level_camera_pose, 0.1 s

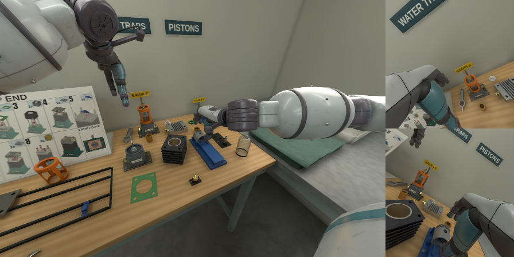R 41 331 498, -17 92 35, -35 -39 85, 79, tips 21 7 153, 30 106 154, 6 106 155. L -268 166 475, 0 100 0, 57 0 -82, 119, tips 22 14 152, 30 -130 154, 6 -130 154. Base. Camera 417, 0 55 84, 100 0 0
R510583375483592535465461585079t500500500i500500500m500500500 L433542369500600500557500418119t500500500i500500500m500500500 B500500500

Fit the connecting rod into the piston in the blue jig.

R510581374483592535464461585076t500503500m500501500
